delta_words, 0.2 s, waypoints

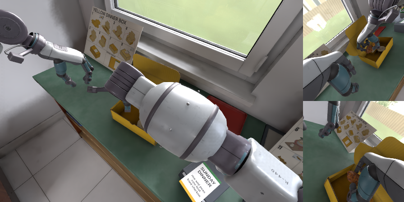R -65 474 399, 1 100 2, 6 -2 100, 23, tips 24 28 133, 25 88 135, 9 55 79. L -270 403 438, 0 100 0, -85 0 -53, 30, tips 21 -33 153, 30 -83 155, 6 -83 155. Base. Camera 1347, 4 76 65, 100 -6 0

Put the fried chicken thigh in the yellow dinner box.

R left 1 down 25 away 1 close 14t500504499i500494498m500500500 L right 0 tipaway 0t500500500i500500500m500500500 B500500500
